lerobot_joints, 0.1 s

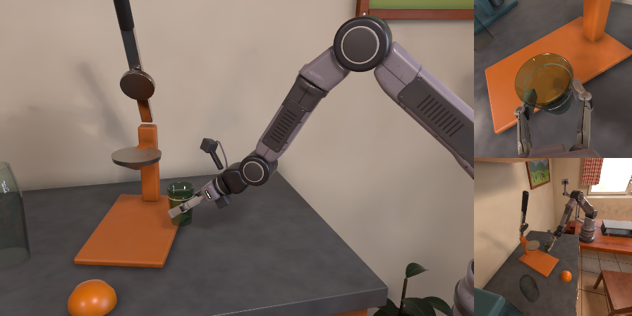R joints -8 45 105 0 -26 1, 600 85 70, 82 12 -56, 14 -99 -1, 48. Camera 78 765 478, 47 -82 -33, -86 -50 1
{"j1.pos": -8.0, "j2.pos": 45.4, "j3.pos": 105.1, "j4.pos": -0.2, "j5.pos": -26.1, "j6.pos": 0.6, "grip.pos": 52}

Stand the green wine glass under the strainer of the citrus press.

{"j1.pos": -7.5, "j2.pos": 47.4, "j3.pos": 99.9, "j4.pos": -0.2, "j5.pos": -23.1, "j6.pos": 0.6, "grip.pos": 45}
